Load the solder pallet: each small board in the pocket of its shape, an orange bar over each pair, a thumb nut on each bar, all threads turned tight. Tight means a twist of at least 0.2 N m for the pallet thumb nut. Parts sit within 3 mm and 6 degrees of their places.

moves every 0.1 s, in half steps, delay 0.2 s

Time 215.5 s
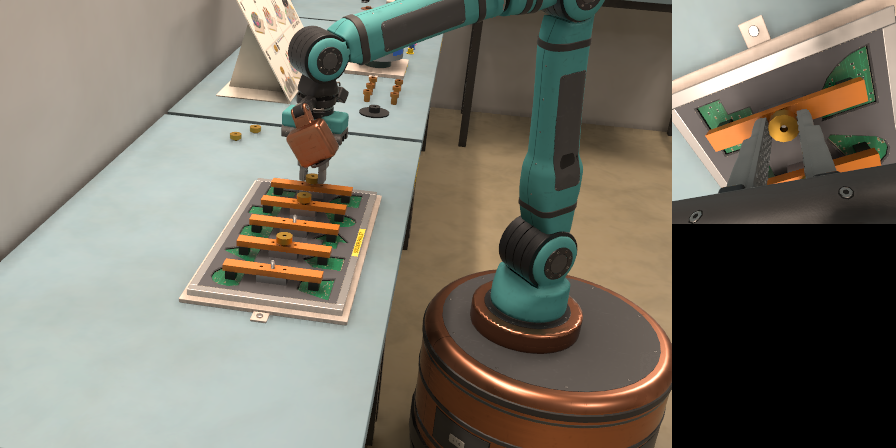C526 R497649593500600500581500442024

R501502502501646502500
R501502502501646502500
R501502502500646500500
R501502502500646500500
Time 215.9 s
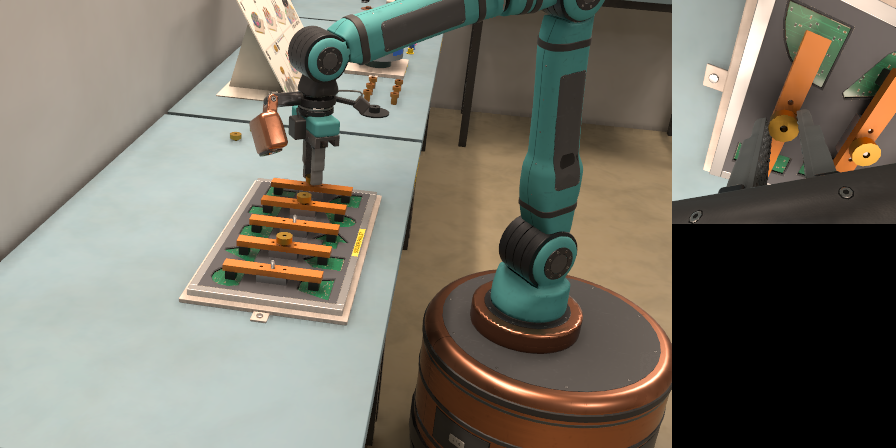C526 R497649593500600500522500402024

R501502502500646500500
R501502502502646499500
R503502501502646499500
R503502501502644499500
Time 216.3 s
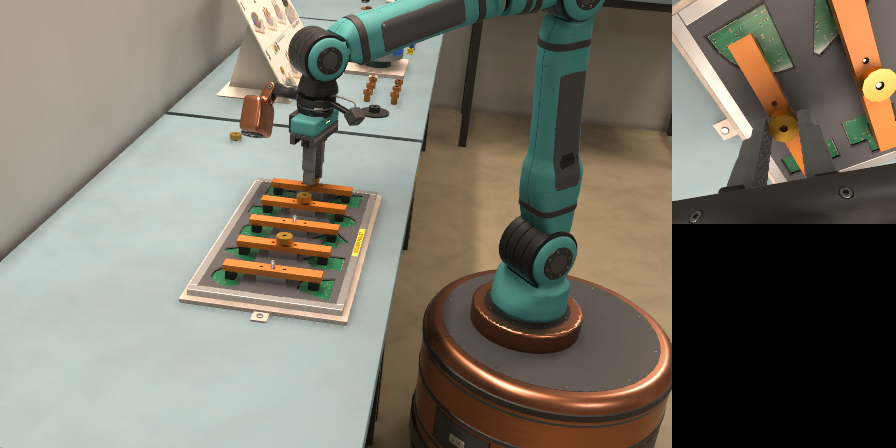C526 R497649594500600500435500424024

R503502501500644500500
R503502501500646500500
R503502501500646500500
R503502501502646499500
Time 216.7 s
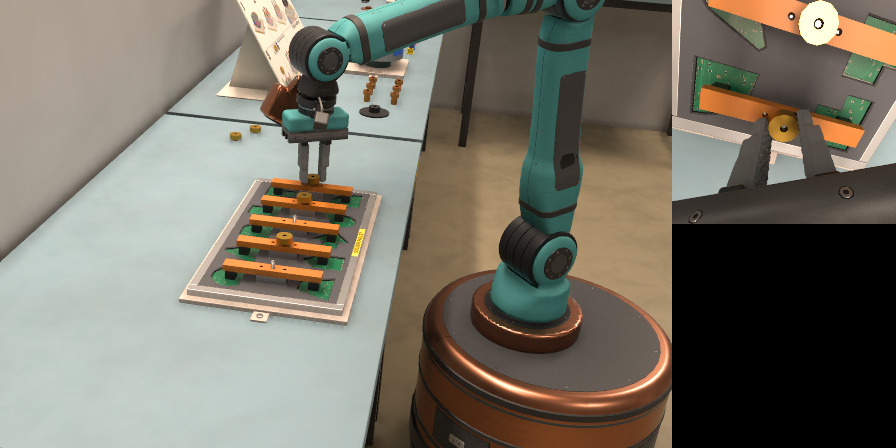C526 R497649594500600500401500486024

R503502501500640500500
R503502501500608500500
R503502501500568500512
R503502501500534500500
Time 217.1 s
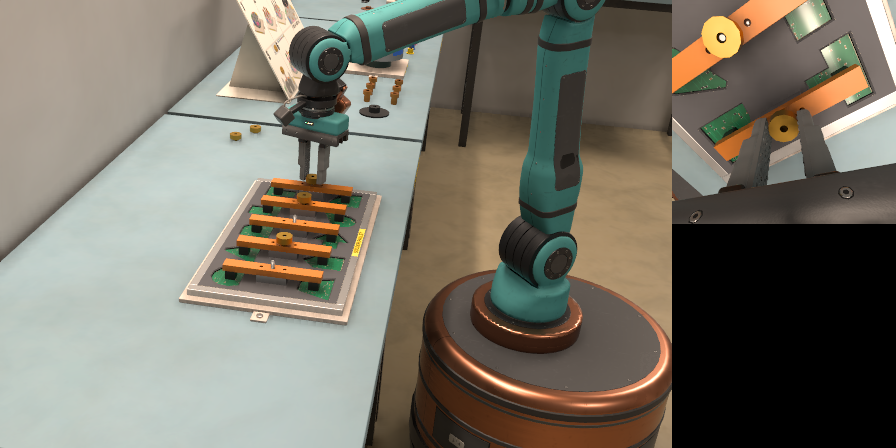C526 R497649594500600500422500563024

hold
hold
R501496502500494500500
R501496502500456500500
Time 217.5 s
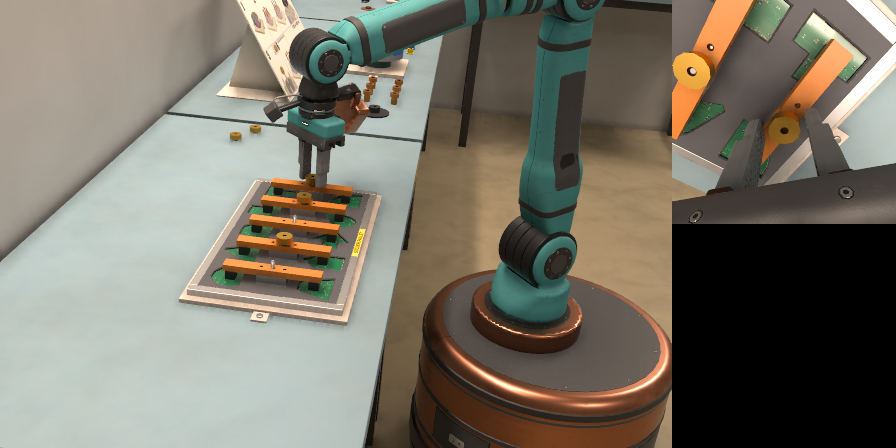C526 R497649593500600500438500578036

R501496502500414500500
R503498501500382500500
R503498501500368500500
R503498501500366500500
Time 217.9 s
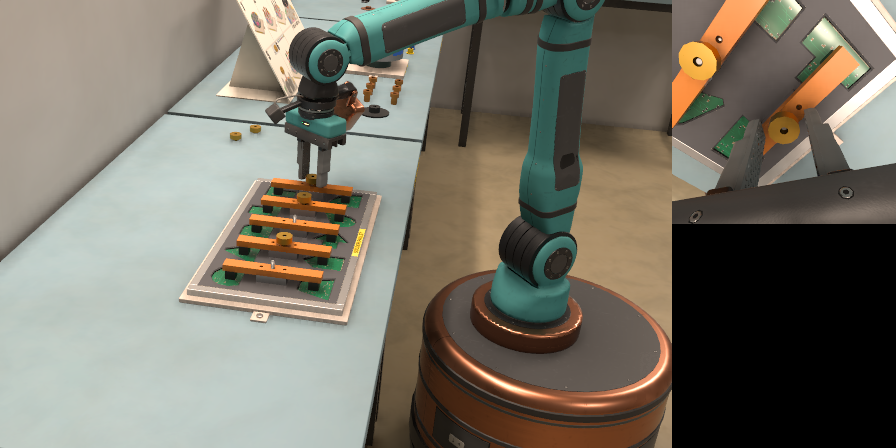C526 R497649593500600500418500557036

R503498501500364500500
R503498501500364500500
R501498502500364500500
R501496502500364500500
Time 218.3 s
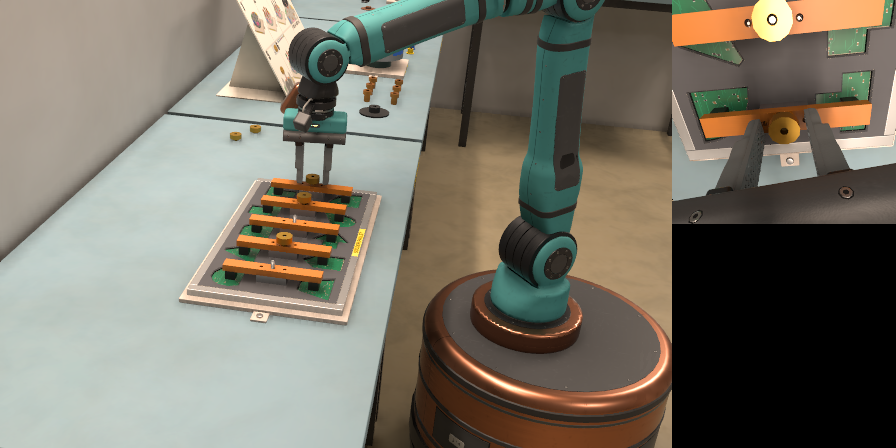C526 R497649593500600500401500484036

R501496502500364500500
R503496503498364501500
R503498503498366501500
R503498503498366501500
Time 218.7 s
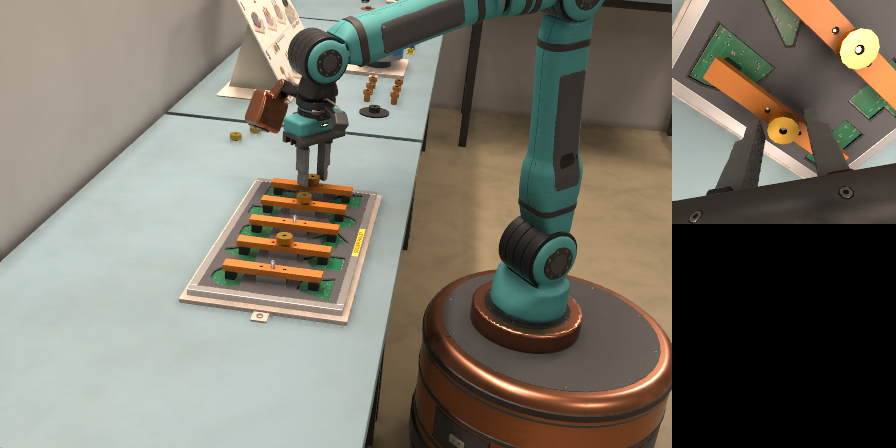C526 R497649593500600501441501419036

R501498502500364500500
R501498502500364500500
R501496502500364500500
R503496501500364500500
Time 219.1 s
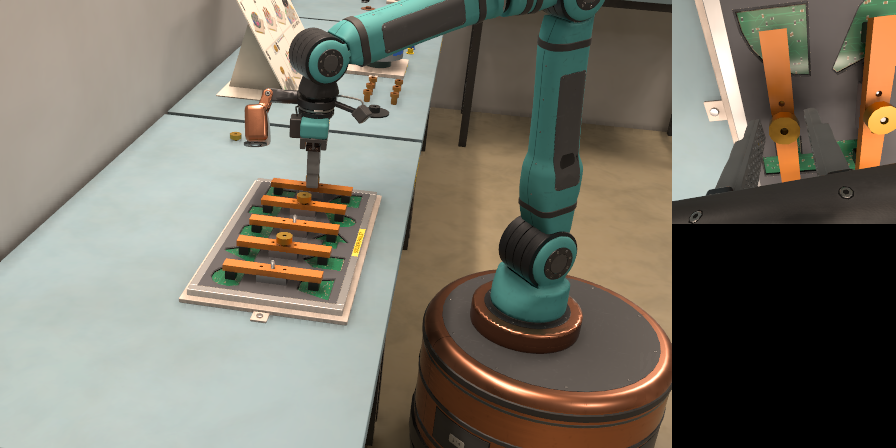C526 R497650593500600501525501403036

R503496501500364500500
R503498501499364498500
R501498502499366498500
R501498502499366498500
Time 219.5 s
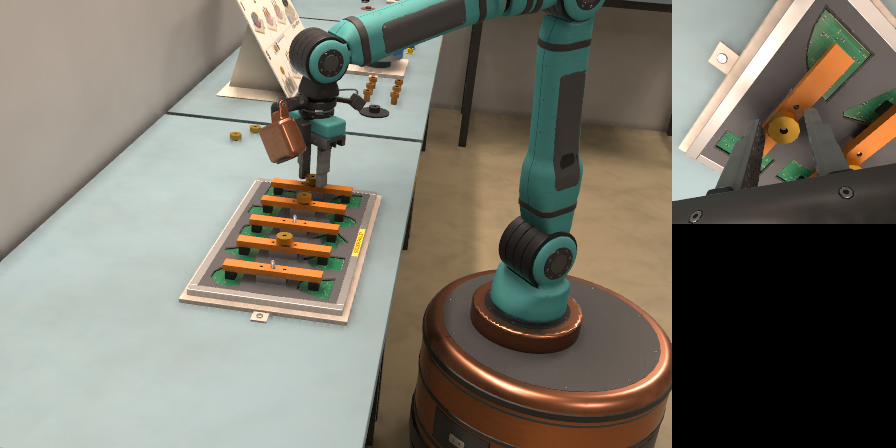C526 R497649593500600501586501449036

R501498502500364500500
R503498501500364500500
R503496501500364500500
R503496501499364498500
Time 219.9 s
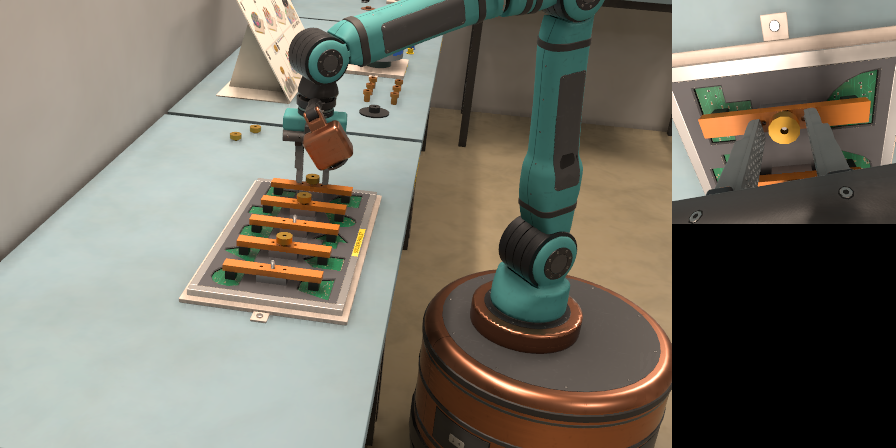C526 R497650593500600500599500514036

R503496501499364498500
R501498502500364500500
R501498502500364500500
R503498501500366500500
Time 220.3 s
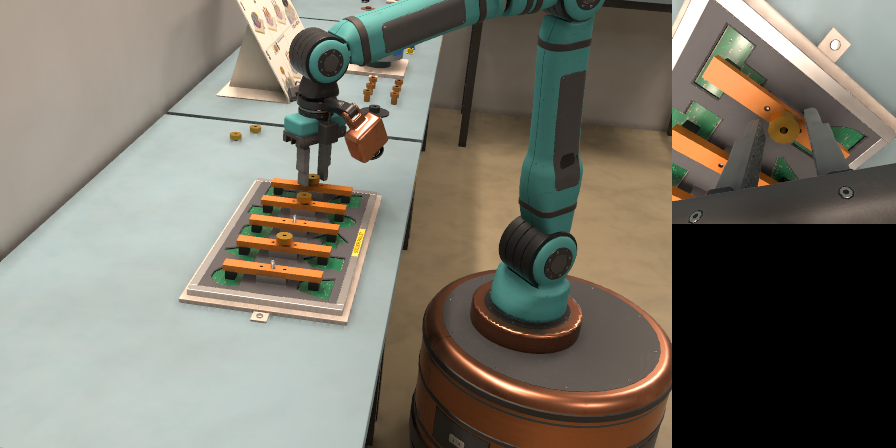C526 R497649593500600500552500585036

R503498501500372500500
R503498501500408500500
hold
hold
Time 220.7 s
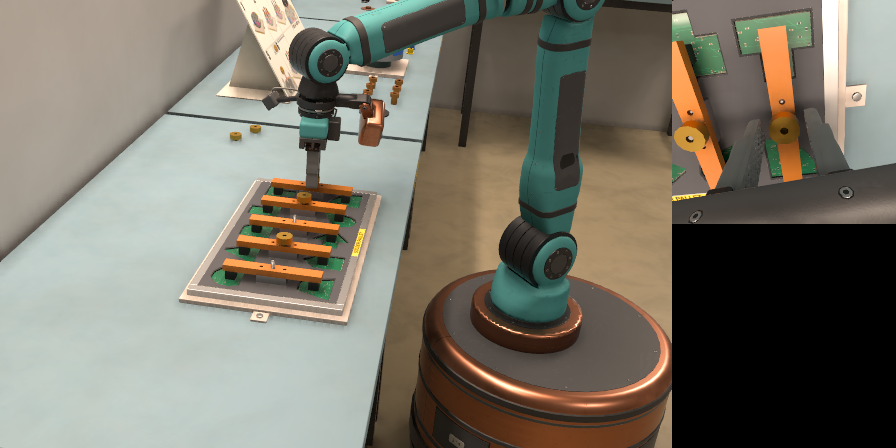C526 R497650593500600500483500599036

hold
hold
R501496502500500500500
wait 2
R503498501500500500464
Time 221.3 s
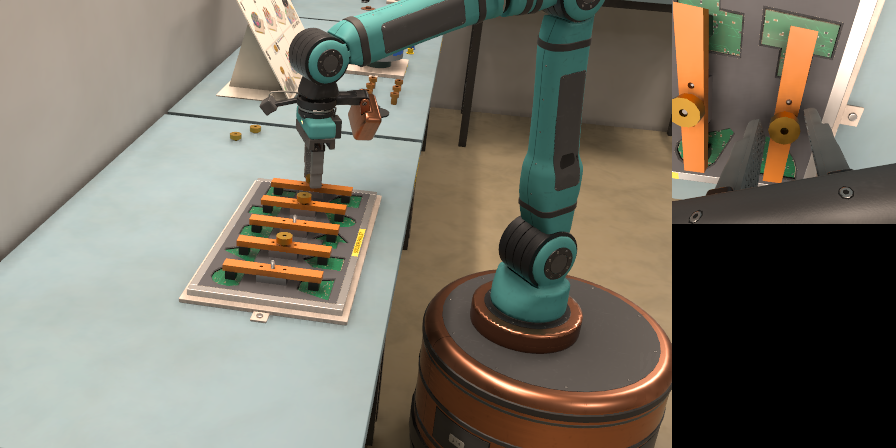C526 R497649593500600500476500597036

hold
hold
hold
R503498501500524500500
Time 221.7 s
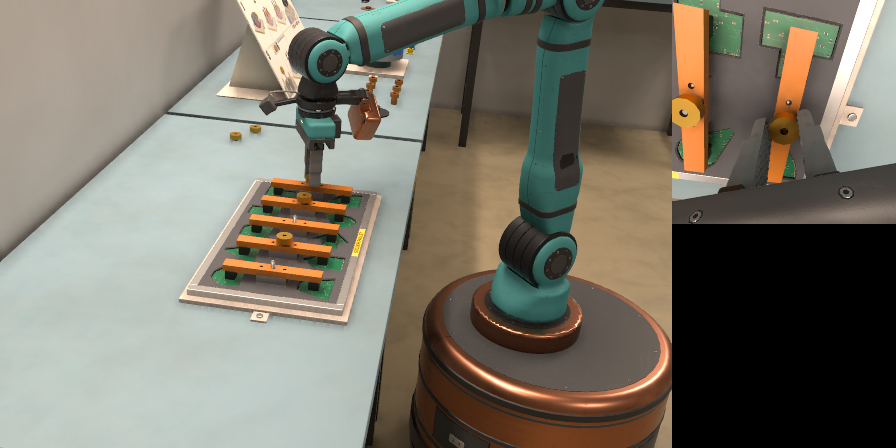C526 R497649593500600500476500597024

R503498501500568500500
R503498501500610500500
R503498501500634500500
R503498501500640500500
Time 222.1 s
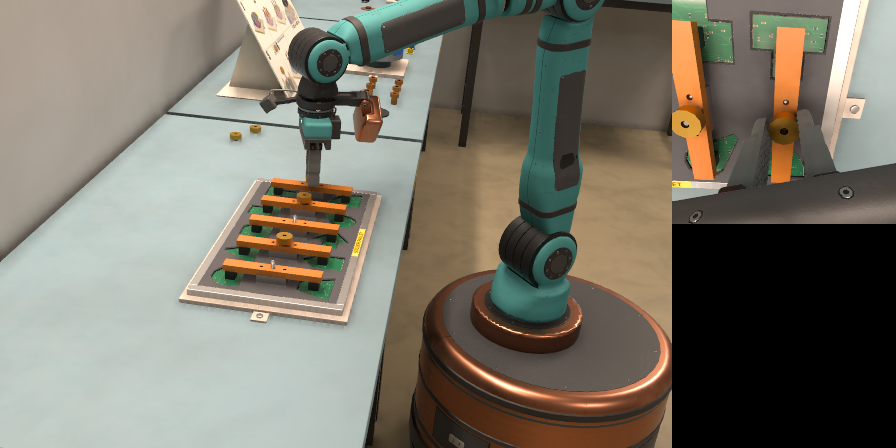C526 R497649593500600500505500600024

R503498501500642500500
R503498501500644500500
R503498501500644500500
R501498502500644500500
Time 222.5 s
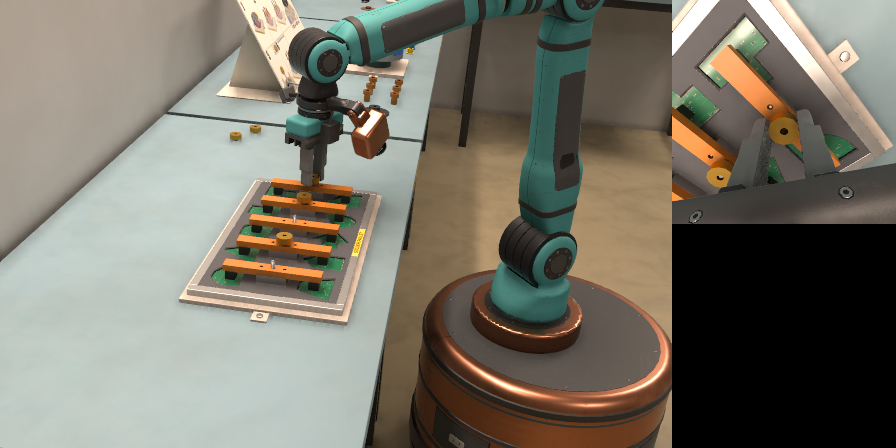C526 R497649594500600500583500556024

R501498502500644500500
R501498502500644500500
R501498502500644500500
R500498500500644500500
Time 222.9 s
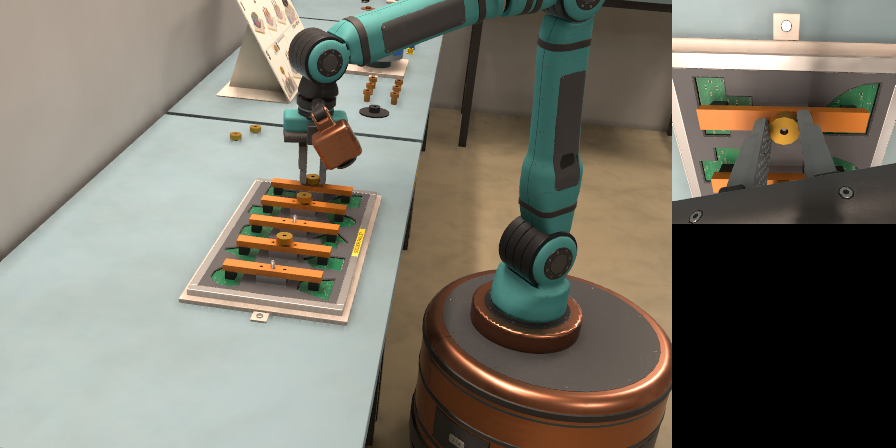C526 R497650594500600500597500478024

R501498502500644500500
R501498502501644502500
R501498502501644502500
R501498502501644502500
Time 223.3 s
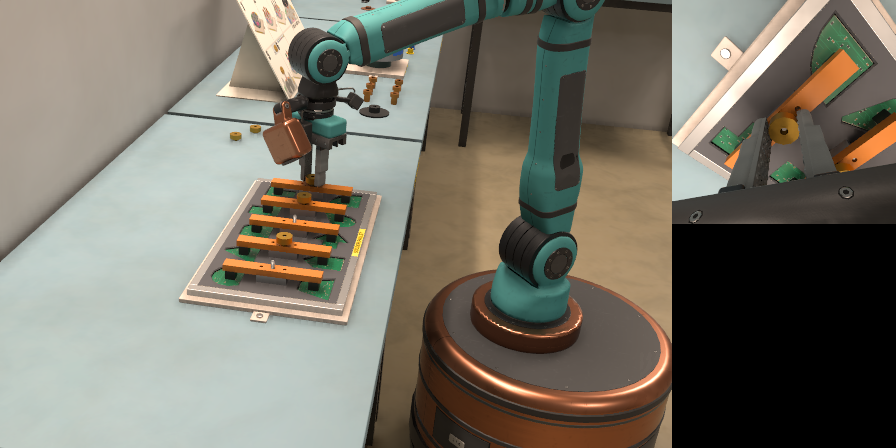C526 R497650594500600500558500419024

R501498502501644502500
R501498502501642502500
R501498502501642502500
R501498502502644499500
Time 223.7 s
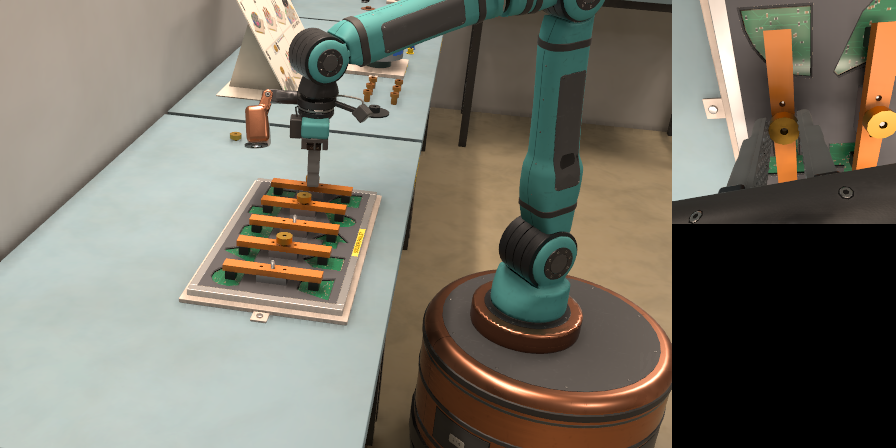C526 R497650593500600500470500405024

R501498502502644499500
R501498504502644499500
R501498504502644499500
R501498504502644499500
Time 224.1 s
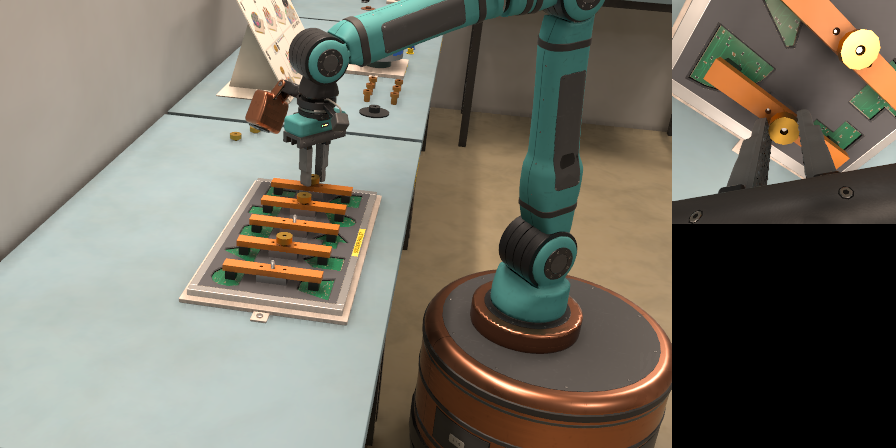C526 R497650593500600499409500458024

R501498504502644499500
R501498504502644499500
R503498503502644499500
R503498503502622499500
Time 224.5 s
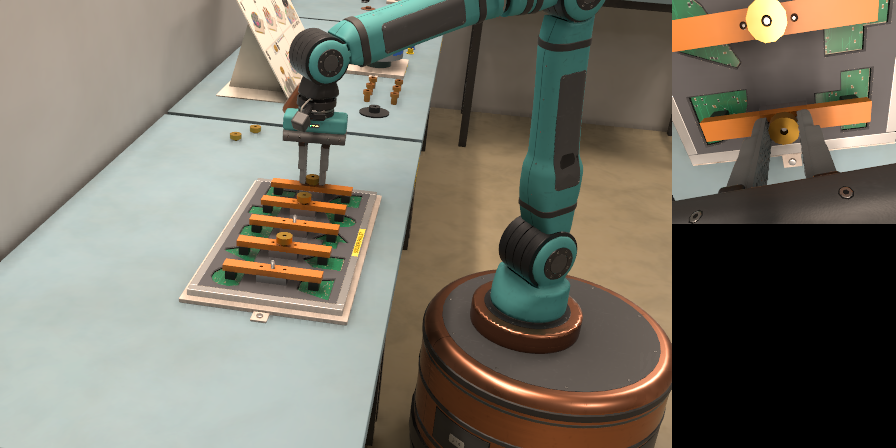C526 R497650593500600500404500528024

R503498503500586500500
R503498503500548500512
hold
hold
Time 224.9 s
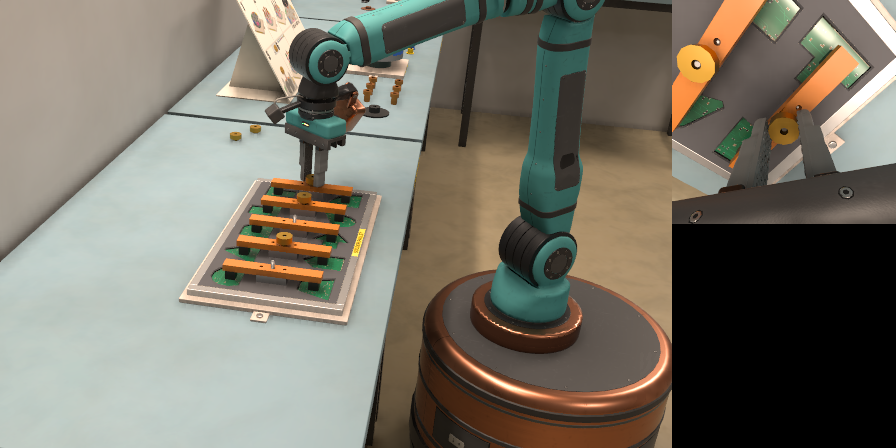C526 R497650594500600500436500577036

hold
R500496500500476500500
R501496502500436500500
R501496502500396500500
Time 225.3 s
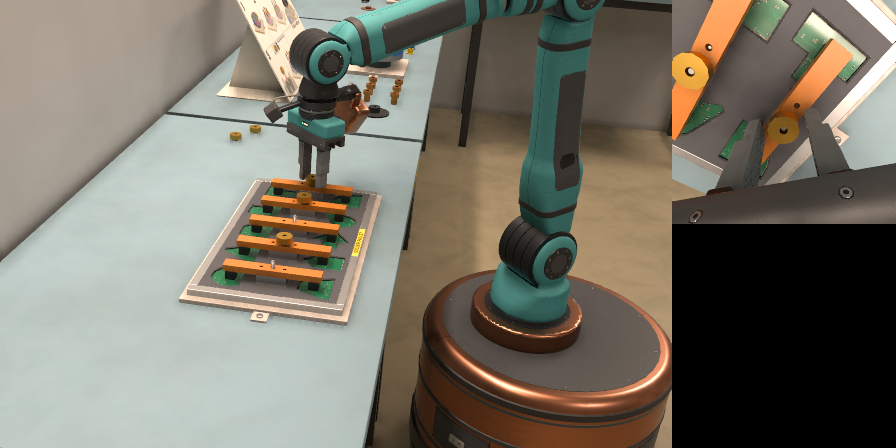C526 R497650594500600500435500576036

R503496501500374500500
R503496501500366500500
R503496501500364500500
R503498501500364500500
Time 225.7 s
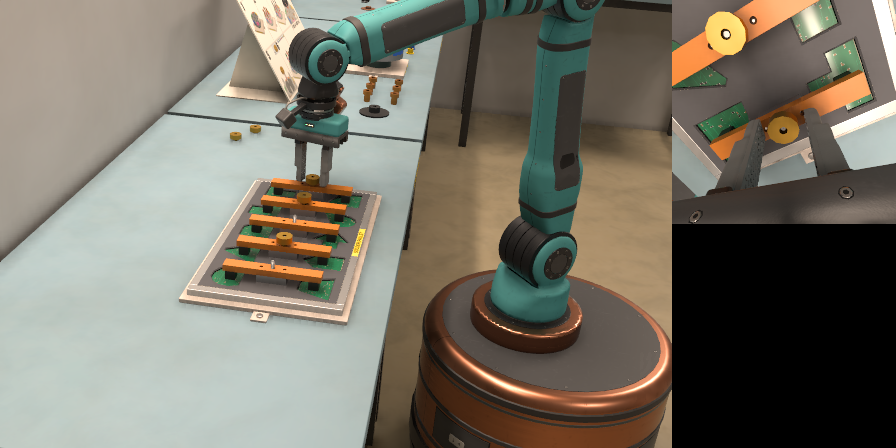C526 R497649593500600500401500513036

R503498501500364500500
R503498501500364500500
R501496502500366500500
R501496504500366500500
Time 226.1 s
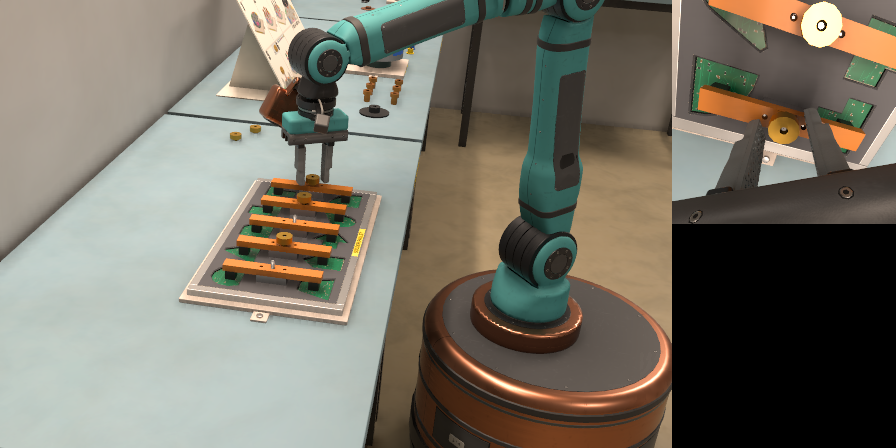C526 R497650593500600500421501439036

R501496504498364501500
R503496503498364501500
R503496501498364501500
R503498501500364500500
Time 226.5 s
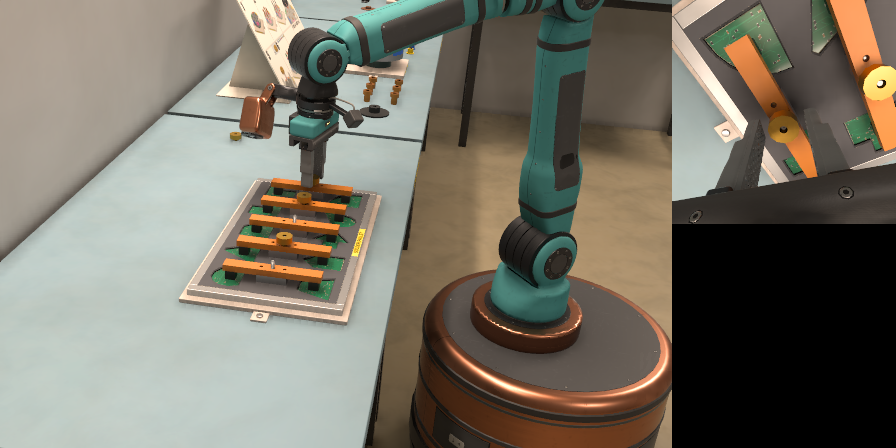C526 R497649594500600500486500401036

R501498502500364500500
R501498502500364500500
R501496502500366500500
R503496501500366500500
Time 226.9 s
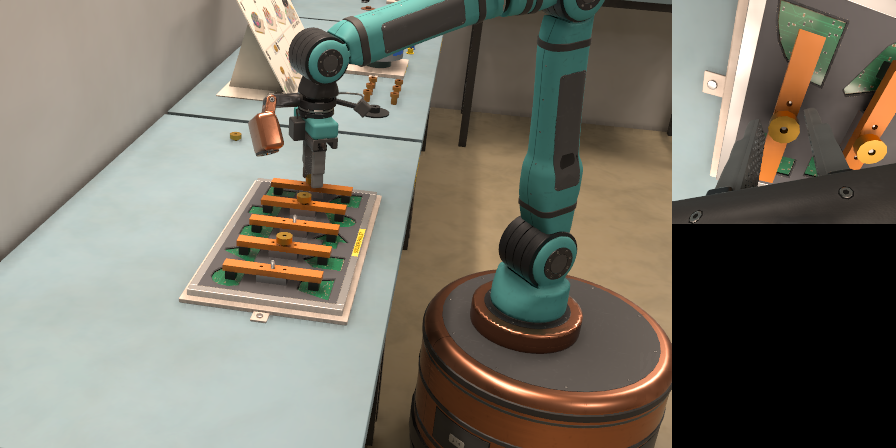C526 R497649593500600501560501420036

R503498501499364498500
R503498501499364498500
R501498502499364498500
R501496502500364500500
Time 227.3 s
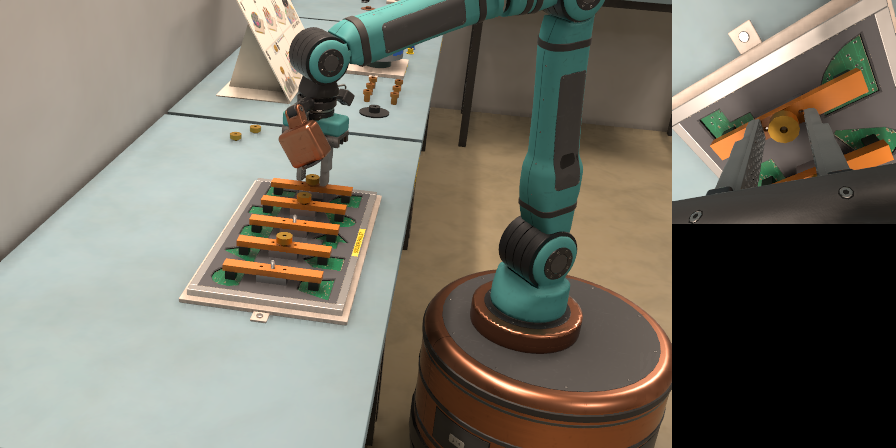C526 R497649593500600501597500476036

R503496501500364500500
R503498501500364500500
R503498501499364498500
R501498502499366498500
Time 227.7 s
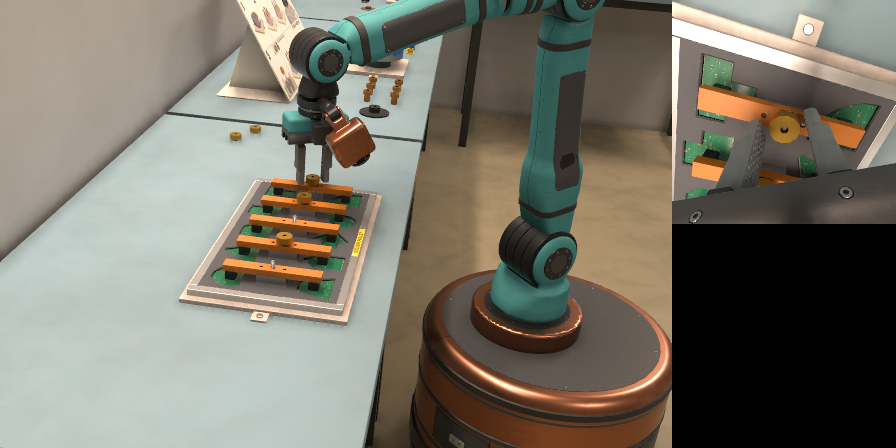C526 R497649593499600500581500559036

R501496502500366500500
R501498502500364500500
R503498501500364500500
R503498501500388500500
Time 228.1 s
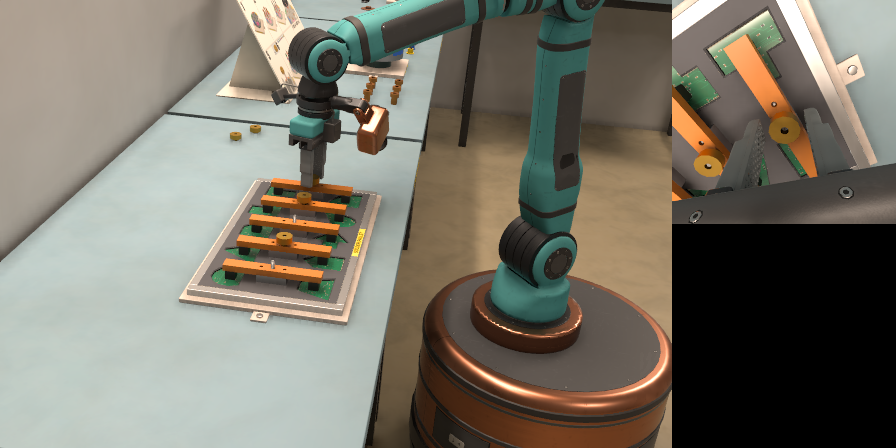C526 R497649593500600500525500597036

R503496501500430500500
hold
hold
hold
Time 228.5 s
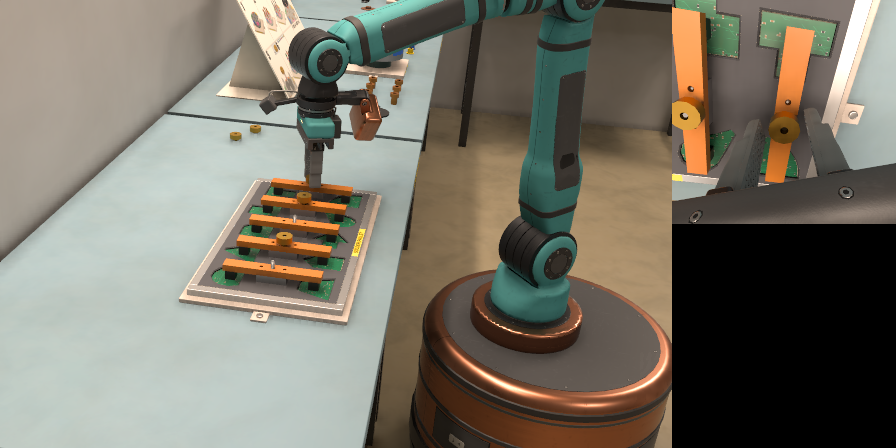C526 R497649593500600500476500597036

hold
R501498502500500500464
hold
hold
hold
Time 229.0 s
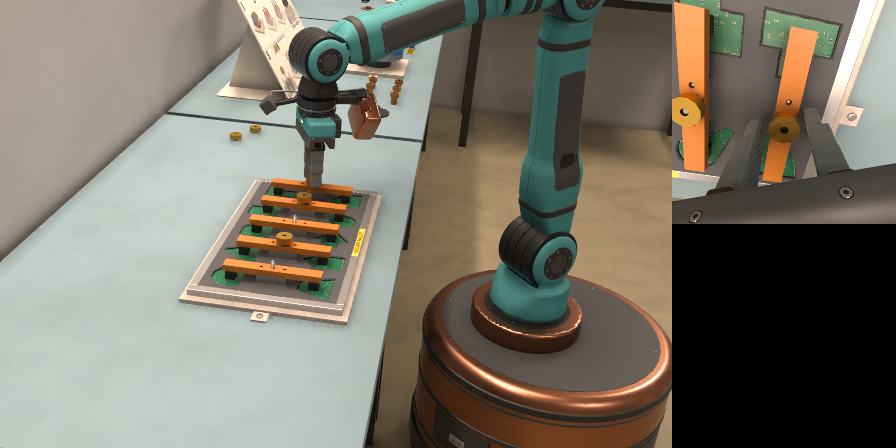C526 R497649593500600500475500597026

R503498501500508500500
R503498501500546500500
R503498501500590500500
R503498501500624500500
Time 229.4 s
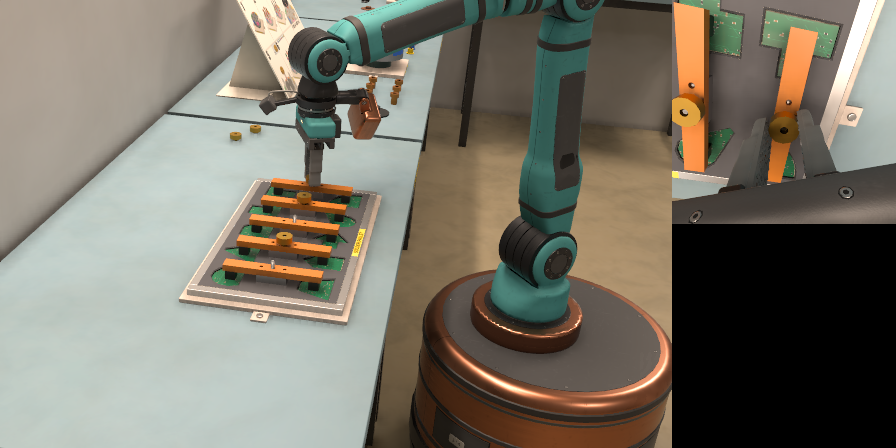C526 R497649593500600500482500598024

R503498501500638500500
R503498501500642500500
R503498501500644500500
R503498501500644500500
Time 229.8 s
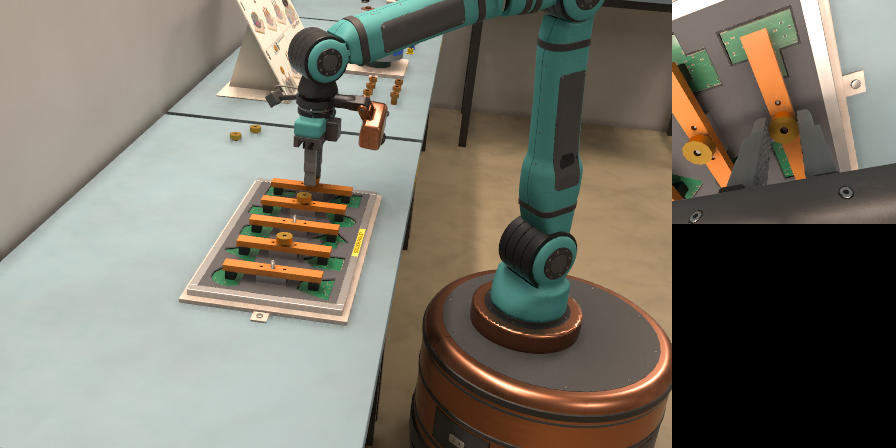C526 R497649594500600500544500590024

R503498501500644500500
R503498501500644500500
R503498501500644500500
R501498502500644500500
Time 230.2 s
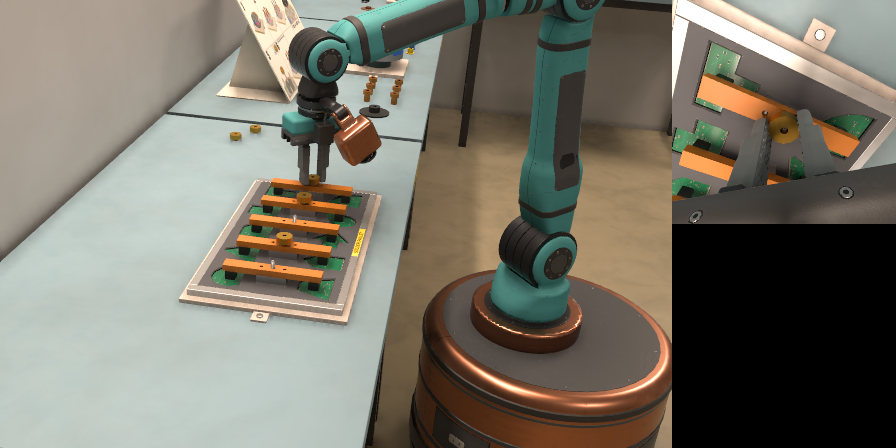C526 R497649594500600500598500519024

R501498502500644500500
R501498502500644500500
R501498502500644500500
R501498502500644500500
